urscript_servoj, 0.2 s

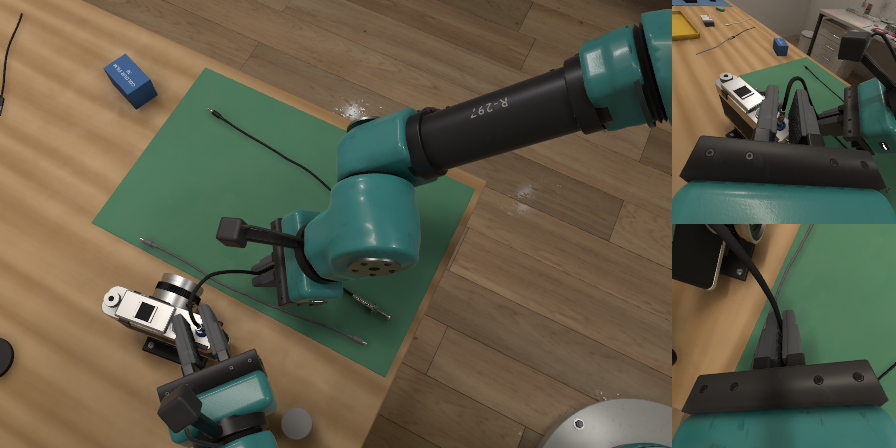R joints -3 62 67 155 -17 -9, 849 -67 46, 57 19 -80, 43 -90 10, 3. L joints -1 66 57 98 43 47, 881 29 135, 66 -75 -6, -75 -66 -1, 15. Camera 710 102 712, 12 -36 -93, -95 -32 0
servoj([-0.0468, 1.0864, 1.1766, 2.6975, -0.2949, -0.1581]) # right
rq_move(247) # right
servoj([-0.0096, 1.1446, 1.0013, 1.7062, 0.7543, 0.8178]) # left
rq_move(213) # left

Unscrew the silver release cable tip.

servoj([-0.0466, 1.0863, 1.1768, 2.6983, -0.2948, -0.1591]) # right
rq_move(255) # right
servoj([-0.0044, 1.2263, 0.7740, 1.3897, 0.9808, 1.1179]) # left
